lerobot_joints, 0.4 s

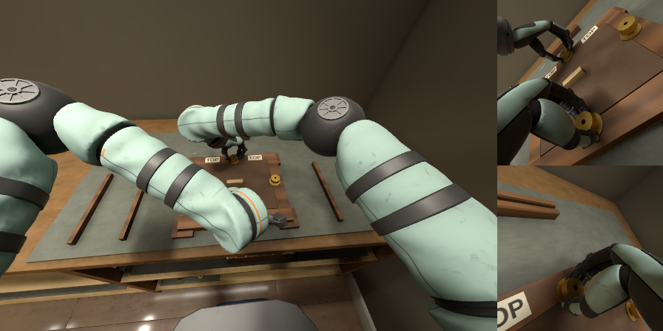R joints 112 15 -98 62 123 -119 172, 583 -3 54, 0 0 -100, 45 -89 0, 24, tips 12 20 105, 20 57 105, 5 57 105. L joints 112 31 -93 128 99 -114 171, 385 -1 53, 0 0 -100, -99 -16 0, 23, tips 13 -21 105, 20 -57 106, 5 -57 105. Torso joints 186. Base. Camera 184 -8 461, 66 -8 -75, -9 -100 2
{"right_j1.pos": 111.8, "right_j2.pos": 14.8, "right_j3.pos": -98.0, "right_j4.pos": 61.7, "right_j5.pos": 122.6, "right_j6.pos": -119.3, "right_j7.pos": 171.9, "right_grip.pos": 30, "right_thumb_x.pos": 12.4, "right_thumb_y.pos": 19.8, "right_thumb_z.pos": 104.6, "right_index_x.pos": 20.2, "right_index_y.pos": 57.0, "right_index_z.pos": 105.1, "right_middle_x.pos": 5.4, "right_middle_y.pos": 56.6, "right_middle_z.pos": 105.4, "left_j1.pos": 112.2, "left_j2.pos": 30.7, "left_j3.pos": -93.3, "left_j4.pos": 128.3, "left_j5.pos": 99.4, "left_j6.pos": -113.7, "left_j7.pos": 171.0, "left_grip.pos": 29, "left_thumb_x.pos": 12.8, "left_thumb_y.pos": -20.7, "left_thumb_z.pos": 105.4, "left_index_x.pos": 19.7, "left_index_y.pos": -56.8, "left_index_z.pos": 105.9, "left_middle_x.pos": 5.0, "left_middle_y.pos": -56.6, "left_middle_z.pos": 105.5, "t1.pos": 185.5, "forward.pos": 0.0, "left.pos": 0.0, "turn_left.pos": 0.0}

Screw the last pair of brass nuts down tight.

{"right_j1.pos": 109.4, "right_j2.pos": 21.7, "right_j3.pos": -93.9, "right_j4.pos": 74.9, "right_j5.pos": 107.7, "right_j6.pos": -111.6, "right_j7.pos": 157.6, "right_grip.pos": 39, "right_thumb_x.pos": 12.3, "right_thumb_y.pos": 16.3, "right_thumb_z.pos": 104.6, "right_index_x.pos": 20.2, "right_index_y.pos": 60.2, "right_index_z.pos": 105.1, "right_middle_x.pos": 5.4, "right_middle_y.pos": 60.9, "right_middle_z.pos": 105.4, "left_j1.pos": 102.9, "left_j2.pos": 38.0, "left_j3.pos": -87.6, "left_j4.pos": 133.6, "left_j5.pos": 83.9, "left_j6.pos": -106.2, "left_j7.pos": 144.7, "left_grip.pos": 8, "left_thumb_x.pos": 13.2, "left_thumb_y.pos": -33.2, "left_thumb_z.pos": 102.0, "left_index_x.pos": 18.9, "left_index_y.pos": -50.1, "left_index_z.pos": 104.0, "left_middle_x.pos": 4.9, "left_middle_y.pos": -52.2, "left_middle_z.pos": 104.0, "t1.pos": 185.5, "forward.pos": 0.0, "left.pos": -0.1, "turn_left.pos": 0.0}
